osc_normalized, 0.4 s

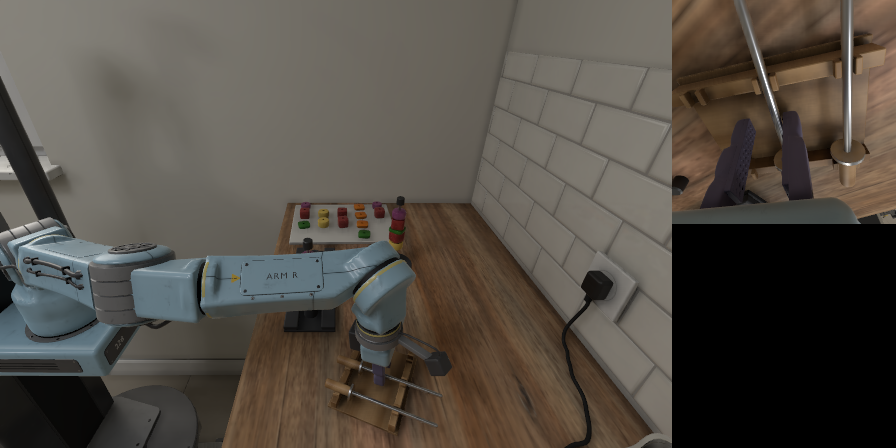R 742 -220 28, 9 -4 -99, -39 -92 0, 25. Camera 669 -560 503, 0 87 -50, 100 0 1

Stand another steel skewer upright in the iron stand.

[-0.001, 0.001, -0.003, 0.000, 0.000, 0.000, 1.00]
